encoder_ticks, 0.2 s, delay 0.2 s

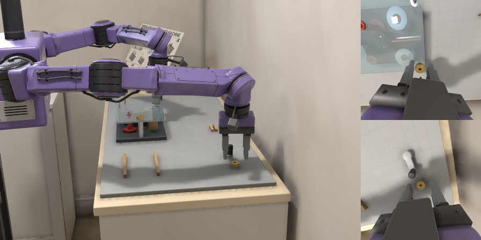R joints 100 41 66 48 -38 -96 -43, 645 -395 50, 3 10 -100, 97 -25 0, 46. L joints 98 22 87 88 -43 -114 -97, 500 41 101, -6 3 -100, 35 94 0, 35. Torso joints 673. Base. Camera 230 -1585 574, 20 93 -32, 98 -22 -2
3182,2510,2796,2594,1616,957,1562,46,3159,2298,3039,3045,1562,749,939,35,673,0,0,2048

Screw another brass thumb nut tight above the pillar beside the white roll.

3181,2509,2796,2594,1616,958,1561,46,3259,2311,2920,3090,1544,914,1540,35,673,0,0,2048
